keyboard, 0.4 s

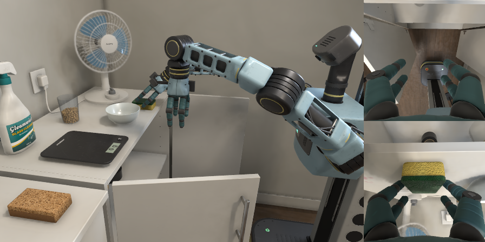R -158 379 1088, -70 71 12, -17 0 -99, 71, tips 19 -45 131, 19 43 131, -19 43 131, -19 -43 131. L -4 328 766, 0 100 0, 17 0 99, 72, tips 19 44 131, 19 -44 131, -19 -44 131, -19 44 131. Camera 1280, 1 41 91, 100 -2 0

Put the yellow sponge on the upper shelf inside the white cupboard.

R> a2 f3 z9 thumb 0 -3 0 index 0 6 0 middle 0 6 0 ring 0 -6 0
